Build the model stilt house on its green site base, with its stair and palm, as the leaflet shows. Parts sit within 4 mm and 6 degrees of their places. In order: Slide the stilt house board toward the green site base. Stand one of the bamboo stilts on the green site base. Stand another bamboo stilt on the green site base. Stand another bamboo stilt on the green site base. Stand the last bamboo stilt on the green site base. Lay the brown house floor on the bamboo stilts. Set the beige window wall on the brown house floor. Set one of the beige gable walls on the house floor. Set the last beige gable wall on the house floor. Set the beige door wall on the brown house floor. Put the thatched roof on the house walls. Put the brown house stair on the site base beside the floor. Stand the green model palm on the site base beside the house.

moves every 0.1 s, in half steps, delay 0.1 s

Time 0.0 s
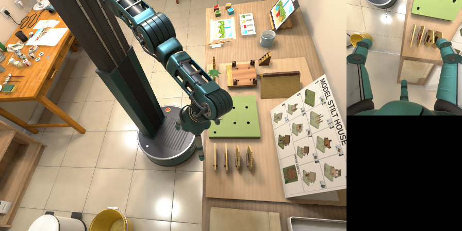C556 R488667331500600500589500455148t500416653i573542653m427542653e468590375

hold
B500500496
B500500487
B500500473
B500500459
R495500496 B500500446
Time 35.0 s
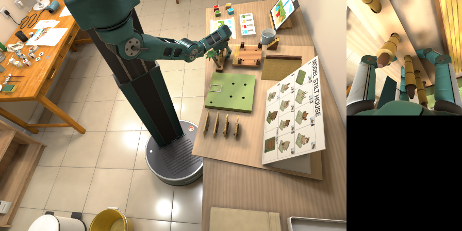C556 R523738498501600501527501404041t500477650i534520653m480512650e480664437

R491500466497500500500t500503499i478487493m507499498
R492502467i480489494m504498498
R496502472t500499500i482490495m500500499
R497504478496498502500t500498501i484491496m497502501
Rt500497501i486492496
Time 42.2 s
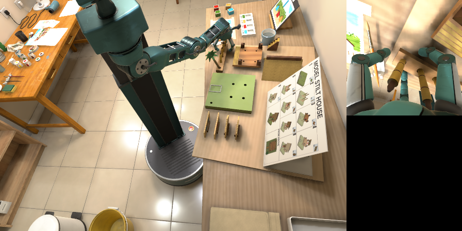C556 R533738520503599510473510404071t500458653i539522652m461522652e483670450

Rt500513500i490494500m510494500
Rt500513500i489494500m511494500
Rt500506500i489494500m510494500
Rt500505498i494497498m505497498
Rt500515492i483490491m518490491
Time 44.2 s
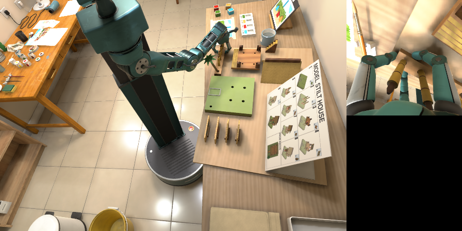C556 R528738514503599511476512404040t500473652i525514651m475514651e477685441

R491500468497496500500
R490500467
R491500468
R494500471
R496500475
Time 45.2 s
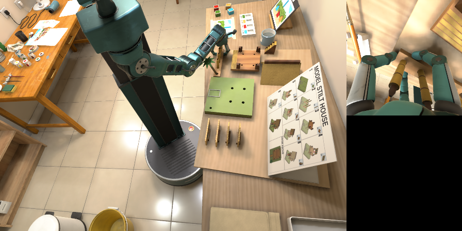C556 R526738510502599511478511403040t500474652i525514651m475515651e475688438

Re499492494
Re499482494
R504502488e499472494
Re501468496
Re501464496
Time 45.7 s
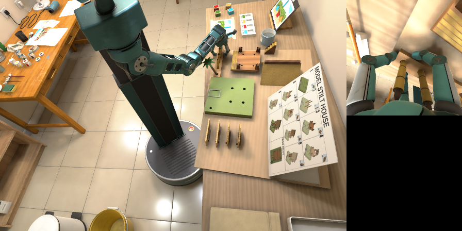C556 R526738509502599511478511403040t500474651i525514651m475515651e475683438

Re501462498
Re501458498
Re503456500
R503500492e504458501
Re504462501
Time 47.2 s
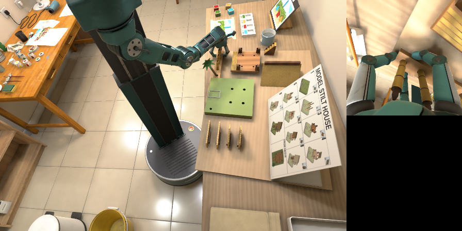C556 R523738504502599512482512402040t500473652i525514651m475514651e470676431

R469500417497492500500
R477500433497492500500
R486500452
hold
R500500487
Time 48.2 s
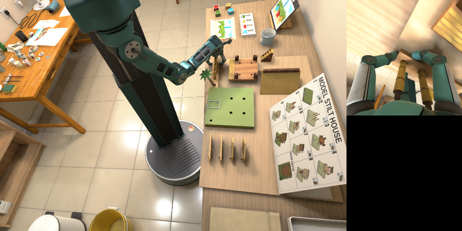C556 R517738490501599510486510401039t500474651i525514651m475515651e464682422

R486498452500492500500
R480500430498488499500
R477500420498488499500
R482500434
R491500458497494500500
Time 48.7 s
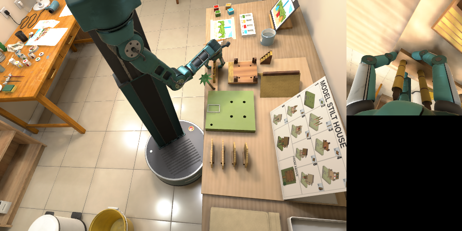C556 R513738480501599512492512401040t500474652i525514651m475515651e459687414

R501500486
R506500499497498500500
R506498499
hold
R504498498
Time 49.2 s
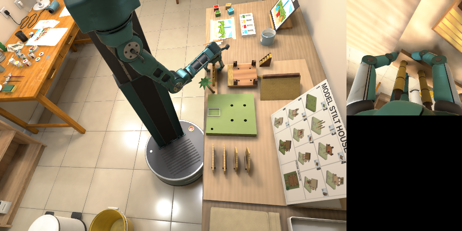C556 R512738478500599510493510401039t500475651i524514651m474515651e459687414

hold
Rt500519492i477487488m526485487
Rt500506498i491495497m509495497
Rt500499500i501500500m500500501
Rt500499500m499500500
Rt500498500i501501500m499500500
Rt500498500i501501500m499501500
Rt500492500i505503500m496502500
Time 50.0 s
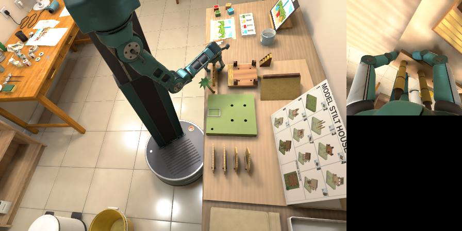C556 R513738478500599510493510401044t500472652i526515651m472516652e459687414

Rt500490500i508504500m492504500
Ri506504501m491505500
Rt500495501m492505501
R500498500m494504501
R500484500498500499500m495503501
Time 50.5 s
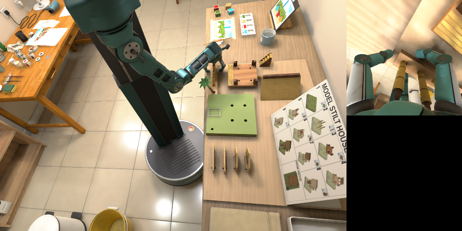C556 R513738478500599510493510401062t500462652i533519652m464521652e459687414

R500464500496502499500
R500446503493502500500m502499500
R499438504487504500500m505497500
R499442504487504500500
R500456503490504500500m504498500
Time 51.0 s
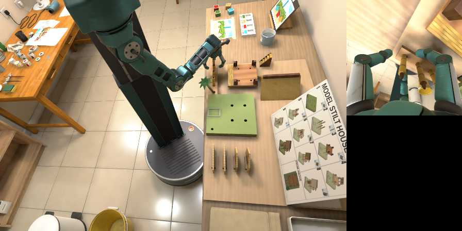C556 R513727478501600504491504400064t500461653i533519652m463521653e462685418

R499476502
R499492502497500500500
hold
hold
R498502499
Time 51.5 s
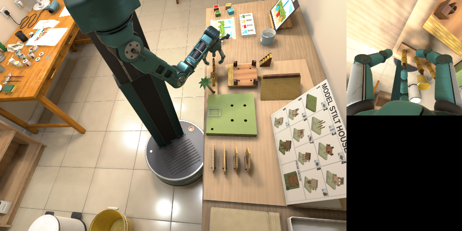C556 R513722478501600500490500400062t500461653i533519652m466520653e463684420

R498502499502500501500
R498502499
hold
hold
hold
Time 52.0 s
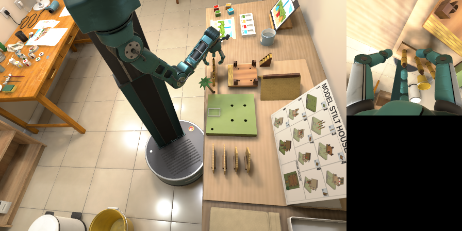C556 R513723478500600501490501400062t500461653i533519652m466520653e463684419

R500500500t500505500i496498501m505497500
hold
Rt500505500i496498500m505497500
Rt500505500i495497500m505497500
Rt500505500i495497500m505497500
Rt500505500i495497500m505497500
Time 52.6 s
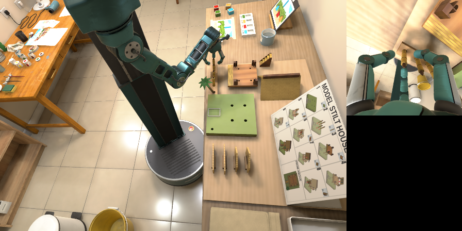C556 R513723478500600501490501400046t500469653i527516653m473515653e463684419

Rt500505500i495497500m505497500
Rt500505500i495497500m505497500
Rt500505500i495497500m505497500
Rt500505500i495497500m505497500
Rt500505500i495497500m505497500
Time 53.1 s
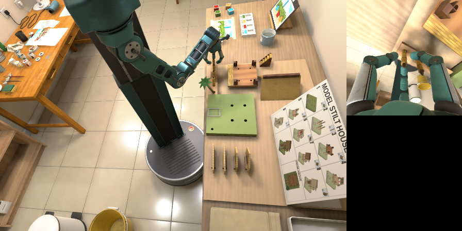C556 R513723478500600501490501400030t500477653i520512653m480511653e463684419

Rt500505500i495497500m505497500
Rt500505500i495497500m505497500
Rt500505500i495497500m505497500
Rt500505500i495497500m505497500
Rt500505500i494497500m505497500
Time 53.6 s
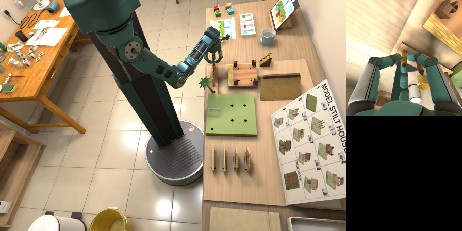C556 R513723478500600501490501400015t500484653i514508653m487508653e463684419

Rt500505500i494497500m505497500
Rt500504498i494497497m506497497
Rt500509494i487492491m513492491
Rt500515491i480489485m520488485
R500486500t500516491i479488485m520488485
R500460500m520489487
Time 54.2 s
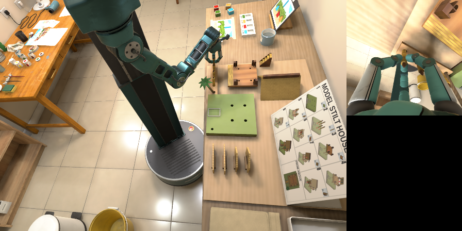C556 R513723478500600501490501400009t500487652i511506653m490506652e463684419

R510436493501504498500i480489487
R528426479502510497500
R545434456502518497500
R551452428500526497500
R545468409498530499500
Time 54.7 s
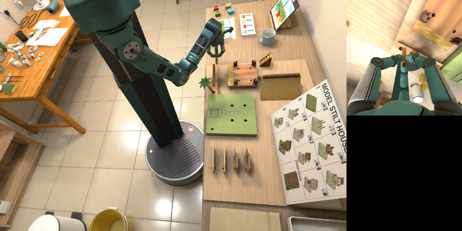C556 R519707472503600502481503402008t500487652i511506652m490506652e468682419

R537476400499532502500
R529480397499530502500
R525482394498530503500
R525484394498532503500
R525490394499532502500
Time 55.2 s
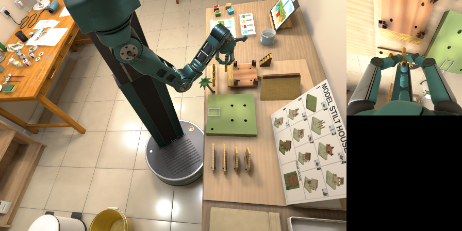C556 R528701445502600501455502411008t500487652i511506652m490506652e470684408

R523496392499532502500
R520500393499530502500
R522502394497532500500
R523506392497532500500
R523508392497532500500
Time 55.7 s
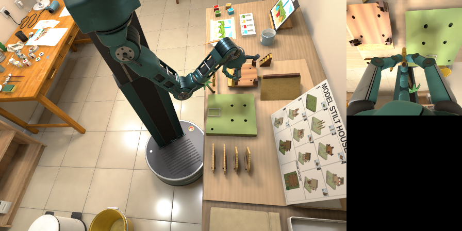C556 R533700420501600500434501425008t500487652i511506652m490506652e470685400

R522508394500532500500
R522510394498532499500
R523514392498532499500
R520522400498528499500
R516534412498526499500
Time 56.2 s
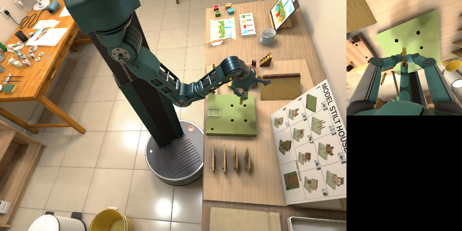C556 R539703392501600500415500448008t500487652i511506652m490506652e471685390

R511542436498520499500
R508546463498512499500
R504536485
R500518497
hold
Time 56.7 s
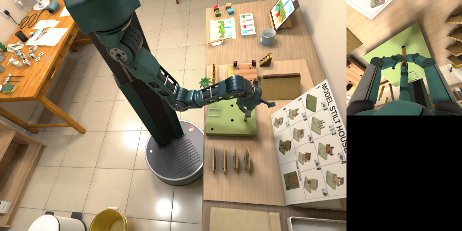C556 R542713378501600500408501461008t500487652i511506652m490506652e468686385

hold
hold
R503504502
R504508505
R502512504
R499516502
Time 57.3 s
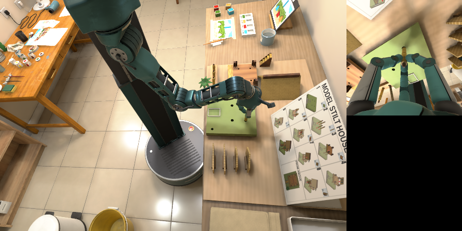C556 R542714378501600499408501461008t500487652i511506652m490506652e467686386

R500520500
R500524500
R500524500
R500520500
R500514500
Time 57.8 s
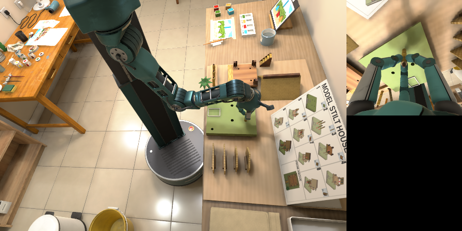C556 R542720378501600499408501461008t500487652i511506652m490506652e466687386

R500508500
R500504500
hold
hold
Rt500511494i485490490m514491491
R500502500t500504498i495497497m505497497
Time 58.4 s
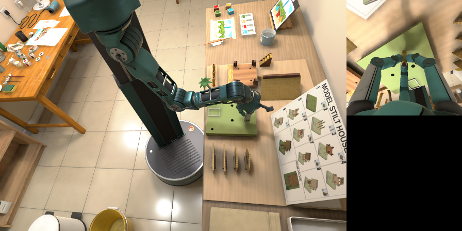C556 R542722378501600499408501461009t500487652i511506653m489506652e465687387

Rt500499500i501500500m499500500
R498496499t500499500
R498472499t500498500i501501500m499501500
R499446504t500498500i502501500m498501500
R493430530500494500500t500494500i506503500m494503500
R483434557502486501500t500492500i507504500m492505500
R473454582500478503500t500494500
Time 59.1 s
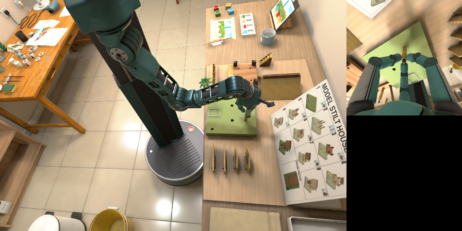C556 R541711382501600499409501458020t500481652i516509653m485509653e468686387

R469476599500472503500m496502500
R464492608500472503500
R464498608502472501500
R465500606502472501500
R465500606502472501500
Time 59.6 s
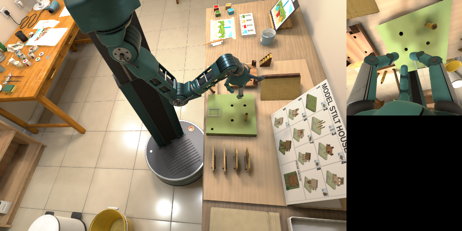C556 R533706405500600499420500440030t500477652i520512653m480512653e466687395

R463502607502472501500
R463502607502470501500
R463502607502470501500
R464502605502472501500
R463502607502472501500
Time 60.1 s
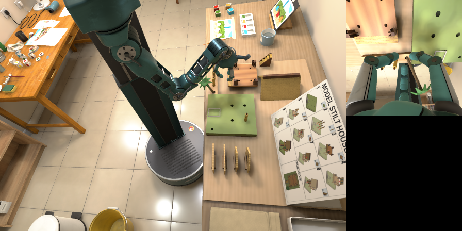C556 R523706436500600499441499419030t500477652i520512653m480512653e462688406

R464504605502472501500
R462512604502472501500
R464524598502474501500
R471546573500482500500
R480564543500490500500
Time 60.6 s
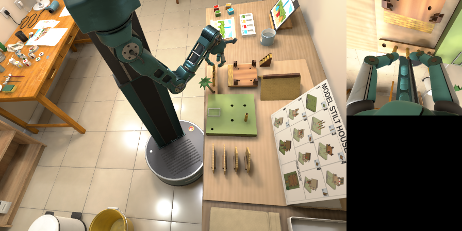C556 R514709460499600499460499408030t500477652i520512653m480512653e462686413

R491566516
R498550503503498500500
R500528497
R501510498
hold
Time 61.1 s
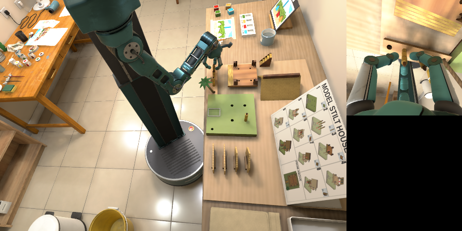C556 R512722466499600499465499406030t500477652i520512653m480512653e457688413

hold
Rt500502501i497498500m503498500
Rt500504501i495497500m505497500
Rt500505500i495497500
Rt500506500i495497500m505497500
